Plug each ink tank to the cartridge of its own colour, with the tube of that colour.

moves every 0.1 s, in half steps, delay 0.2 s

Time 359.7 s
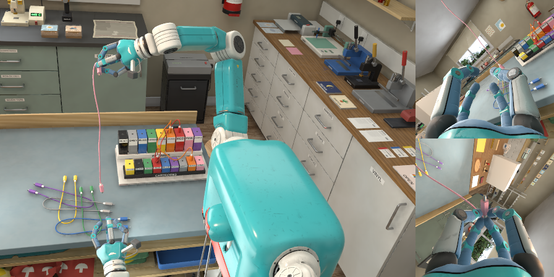C534 R444637530414550507457419540006t500486623i514500622m500505619r493500619e539631577 L459736469469474592595500532031t500522623i522500623m500478623r478500623e515728364

B437500497
B436500496
B439500496
B445500497
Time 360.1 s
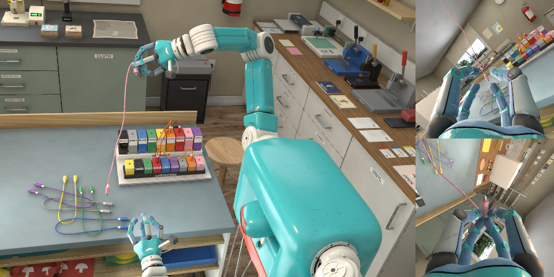C534 R472637538414550508457419540006t500486623i514500622m500505619r493500619e566631583 L486736476470474592595500531031t500522623i522500623m500478623r478500623e541728370

B452500497
B461500497
B473500498
B486500498
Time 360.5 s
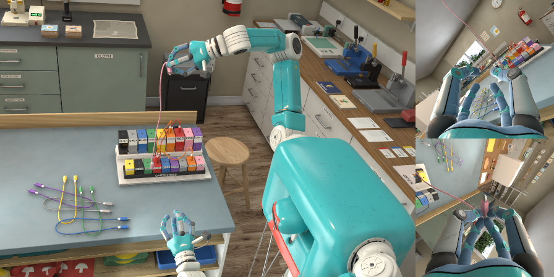C534 R494637544414550508457419540006t500486623i514500622m500505619r493500619e586631588 L508736482470474592595500531031t500522623i522500623m500478623r478500623e561728375

hold
hold
hold
hold
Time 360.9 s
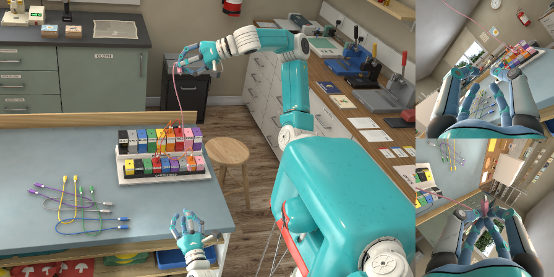C534 R495637544414550508457419541006t500486623i514500622m500505619r493500619e590631589 L509736483471474592595500530031t500522623i522500623m500478623r478500623e564728376

hold
hold
hold
hold
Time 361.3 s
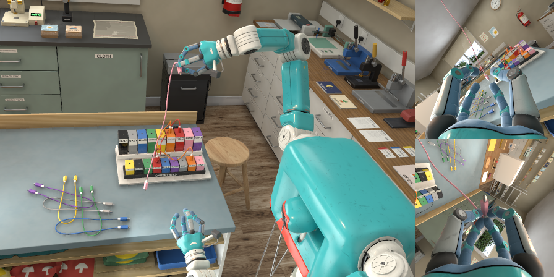C534 R496637544414550508457419541006t500486623i514500622m500505619r493500619e591631589 L510736483471474592595500530031t500522623i522500623m500478623r478500623e564728376

hold
hold
hold
hold
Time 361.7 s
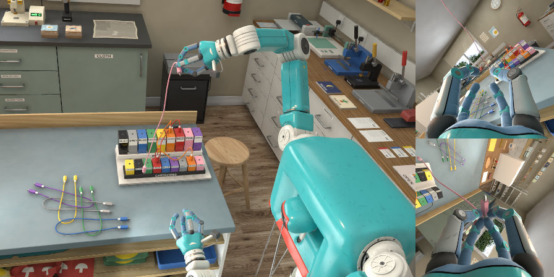C534 R496637544414550508457419541006t500486623i514500622m500505619r493500619e590631589 L510736483471474592595500530031t500522623i522500623m500478623r478500623e564728376

hold
hold
hold
hold
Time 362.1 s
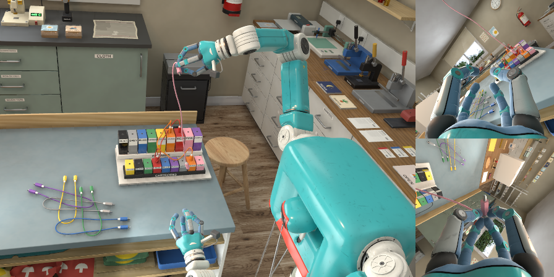C534 R496637544414550508457419541006t500486623i514500622m500505619r493500619e590631589 L510736483471474592595500530031t500522623i522500623m500478623r478500623e564728376

hold
R499508510502502496500
R497522523504504491500
R498526524503502489500
